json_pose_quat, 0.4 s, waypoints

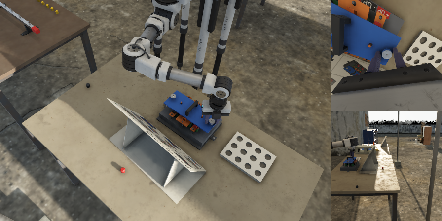R 476 461 914, 0 0 -100, -61 79 0, 35. Base. Camera 1097 677 1839, -47 -35 -81, -64 77 3
{"arm": {"position": [0.476, 0.461, 0.914], "rotation": [0.001, 0.325, -0.946, 0.000], "gripper": 0.035}, "base": [0.000, 0.000, 0.000]}

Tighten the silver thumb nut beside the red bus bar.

{"arm": {"rotation": [0.001, 0.706, -0.708, 0.000], "gripper": 0.000}}
